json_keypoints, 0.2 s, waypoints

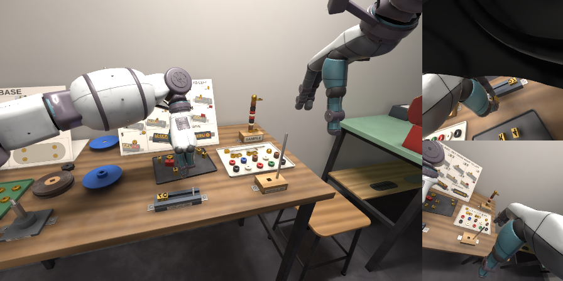R 658 -217 284, 0 0 -100, 100 0 0, 119, tips 21 -14 152, 30 130 154, 6 130 155. L 716 99 80, 2 1 -100, 91 41 2, 4, tips 21 -40 153, 24 -74 155, 9 -56 79. Camera 266 3 425, 88 2 -48, 3 -100 0
{"right": {"points": [658.2, -217.2, 403.6, 588.8, -217.0, 283.5, 727.8, -216.9, 283.7], "thumb": [21.3, -13.5, 151.9], "index": [30.0, 129.6, 153.6], "middle": [5.7, 130.2, 154.5]}, "left": {"points": [713.2, 98.6, 199.7, 726.8, 104.3, 80.0, 704.8, 94.5, 79.5], "thumb": [21.3, -40.5, 152.7], "index": [23.8, -74.1, 154.8], "middle": [8.6, -55.8, 78.8]}}

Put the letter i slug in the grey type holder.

{"right": {"points": [658.4, -217.4, 402.9, 589.0, -217.4, 282.8, 728.0, -217.3, 282.9]}, "left": {"points": [670.4, 116.6, 196.8, 680.3, 120.5, 76.8, 661.5, 113.8, 76.7], "thumb": [22.1, -48.1, 150.8], "index": [24.8, -65.3, 151.8], "middle": [8.6, -56.0, 78.4]}}
